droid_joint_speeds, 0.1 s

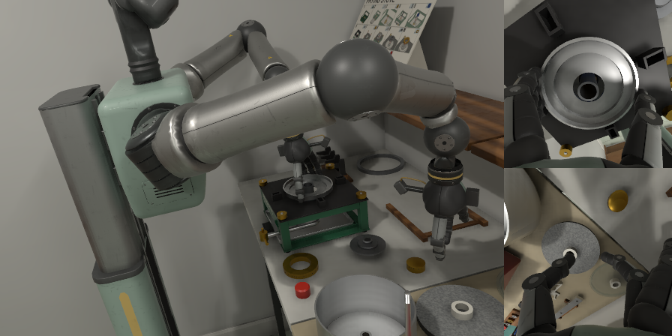R joints 115 40 -128 94 -68 18 97, 563 -294 930, -1 0 -100, 71 70 -1, 38, tips 0 -29 145, 23 102 129, 0 27 146, -23 100 131. L joints 112 33 -115 133 -66 -3 -114, 409 115 928, 13 -7 -99, -51 -86 -1, 126, tips 0 80 142, 23 -73 146, 0 -77 145, -23 -73 146. Torso joints 717. Base. Camera 134 -914 1448, 11 92 -38, 97 -19 -17

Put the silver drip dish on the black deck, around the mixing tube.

[0.00, 0.00, 0.00, 0.00, 0.00, 0.00, 0.00, 0.70, 0.000, 0.000, 0.000, 0.000, 0.000, 0.000, 0.000, 0.000, 0.000, 0.000, 0.000, 0.000, -0.01, -0.01, 0.00, -0.04, 0.00, 0.01, -0.03, 0.01, 0.000, 0.000, 0.000, 0.000, 0.000, 0.000, 0.000, 0.000, 0.000, 0.000, 0.000, 0.000, 0.000, 0.000, 0.000, 0.00]
